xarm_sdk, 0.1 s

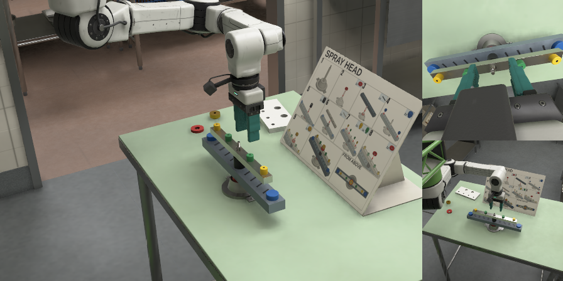R 643 -222 164, 0 -1 -100, 0 -100 1, 56. Base. Camera -1 -1540 935, 34 81 -47, 91 -41 -6
arm.set_servo_cartesian([642.6, -222.4, 164.3, 179.5, 0.0, -0.1])
arm.set_gripper_position(502)
base.move(0.0, 0.0, 0.0)

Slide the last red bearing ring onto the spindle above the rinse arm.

arm.set_servo_cartesian([651.4, -168.0, 153.8, 180.2, 0.1, -0.1])
base.move(0.1, 0.0, 0.0)
